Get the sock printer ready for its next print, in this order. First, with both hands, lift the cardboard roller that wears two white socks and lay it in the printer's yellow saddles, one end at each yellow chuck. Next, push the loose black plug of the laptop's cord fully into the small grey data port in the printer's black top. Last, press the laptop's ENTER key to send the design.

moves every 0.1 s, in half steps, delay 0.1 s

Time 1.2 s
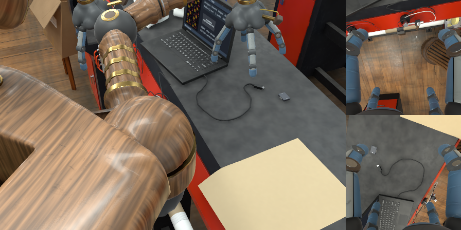C545 R564676502516598492401516497196t500390679i609500679m500609679r391500679e468628451 L445679515516598511584492447196t500610679i610500679m500390679r390500679e334627488

R423520583497476492500 L477512540507508491500
R423520583498476494500 L477512540507508491500
R420520581495472492500 L477512542509508491500
R418520575493468491500 L477512542509508491500
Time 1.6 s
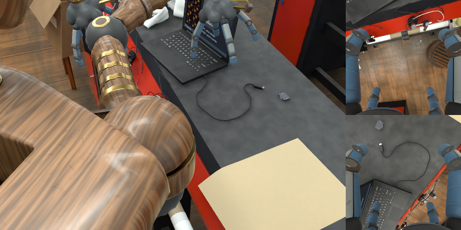C545 R546681522524597491405521478196t500390679i609500679m500609679r391500679e463632449 L440682526524596515580489441196t500610679i610500679m500390679r390500679e327633485

R416520553491458487500 L479510540507508491500
R418520523491446483500e442542483 L477510540507508491500
R416518503488440481500 L477510540509510491500
R419514491486440479500 L475510538509508491500
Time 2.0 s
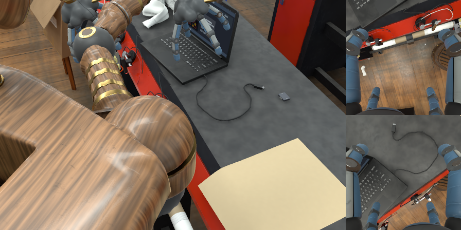C545 R528686533538592494422528444196t500390679i609500679m500609679r391500679e454638446 L435685536531593518575488435196t500610679i610500679m500390679r390500679e321640481

R425514486486440479500 L477510540509508491500
R429516486486440479500 L479512542509508491500
R422516484486444479500 L479512542507508491500
R410516477486448481500 L481512542507508491500
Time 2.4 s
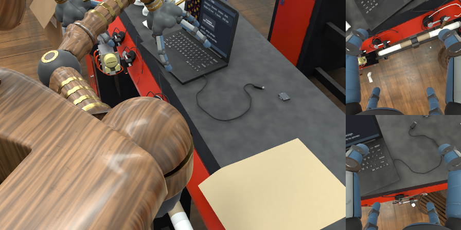C545 R510689531552585505461530413196t500390679i609500679m500609679r391500679e433648435 L429688546539590521569487429196t500610679i610500679m500390679r390500679e317647477

R399516468489456485500 L479512542509508491500
R394512457491470489500 L477510542509508491500
R392508451493480491500e448544434 L477510538507508491500
R392508451496482494500e463558439 L486506525505506494500
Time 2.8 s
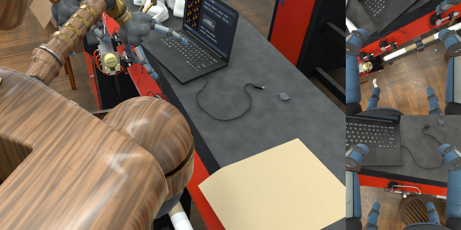C545 R488692524558580516492525404196t500390679i609500679m500609679r391500679e415656418 L424691557546586523563486424196t500610679i610500679m500390679r390500679e314653475

R425508462496488496500e478542458 L497502508
R472504480
R502500496
L506498500
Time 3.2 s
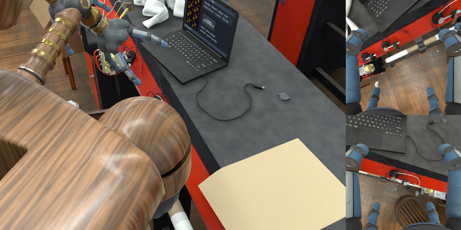C545 R474693518559578519500523403196t500390679i609500679m500609679r391500679e408665407 L423692559548584523561486422196t500610679i610500679m500390679r390500679e314656474

R504500498
hold
L497496492
R497494490 L497494488
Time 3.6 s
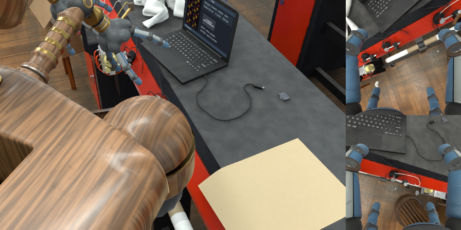C545 R475694519559579518499523403196t500390679i609500679m500609679r391500679e408665407 L423692560548585523561486422196t500610679i610500679m500390679r390500679e314656474

R499494488 L499492488
hold
hold
R504500498
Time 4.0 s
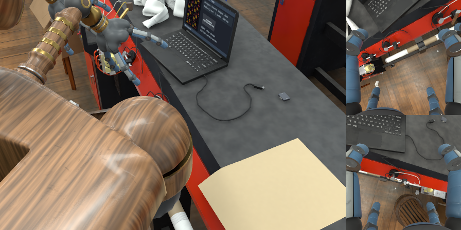C545 R474693518559579518499523403196t500390679i609500679m500609679r391500679e407665406 L422691558548584524562487422196t500610679i610500679m500390679r390500679e314656474

L502498498
R493500493500498500500 L500498496
R473500484500496498500
R450502476500492498500
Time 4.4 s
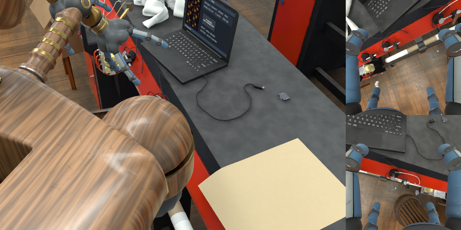C545 R473694518558579519500523403196t500390679i609500679m500609679r391500679e407665406 L423691559548585523561486422196t500610679i610500679m500390679r390500679e314656474

R429504468498488496500e485524465
R419508463496488494500e491542465 Le506510501
R414508461496488496500e489534461
R423506464496488496500
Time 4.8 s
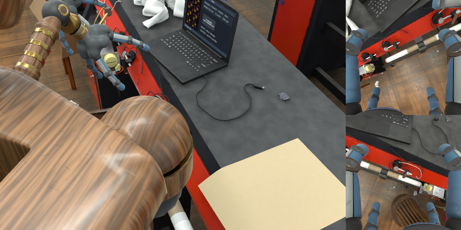C545 R456695511559577522509521403196t500390679i609500679m500609679r391500679e403671397 L422691558548584523561486422196t500610679i610500679m500390679r390500679e314656474

R441504471498490496500
R462504479498494498500
R485500489
R498498494
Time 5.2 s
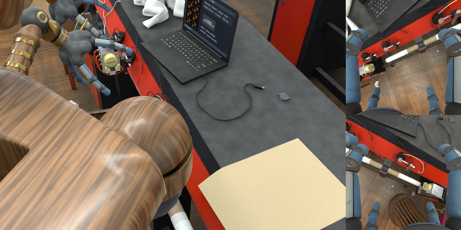C545 R444696506560576525516519403196t500390679i609500679m500609679r391500679e400674389 L423691559548584523561486422196t500610679i610500679m500390679r390500679e314656474

hold
hold
R502498496
hold
